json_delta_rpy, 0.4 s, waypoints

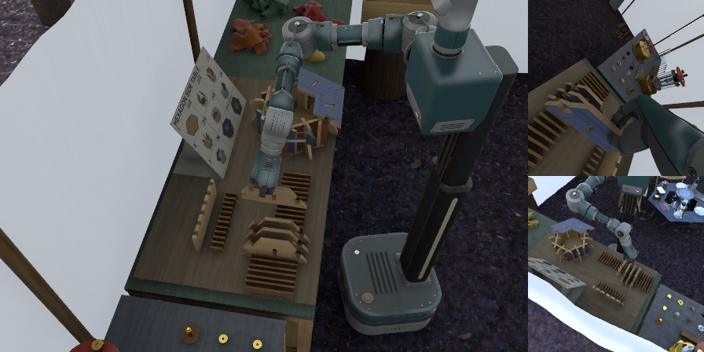R 533 97 1059, 19 -23 -95, 22 96 -19, 7, tips 15 34 124, 23 57 125, 6 56 125, -10 41 57, -22 41 52. Base. Camera 570 966 2191, -3 -63 -78, -100 9 -4

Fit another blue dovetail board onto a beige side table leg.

{"arm": {"position": {"x": -21.8, "y": -123.4, "z": -4.4}, "rotation": {"roll": -19.6, "pitch": 2.1, "yaw": 3.7}, "grip": 0.00, "thumb": {"thumb_x": 1.7, "thumb_y": 16.6, "thumb_z": -5.5}, "index": {"index_x": -1.5, "index_y": -8.8, "index_z": -3.2}, "middle": {"middle_x": 0.2, "middle_y": -7.6, "middle_z": -4.1}, "ring": {"ring_x": -0.1, "ring_y": 1.0, "ring_z": -0.5}, "little": {"little_x": 0.3, "little_y": 0.4, "little_z": -0.5}}}
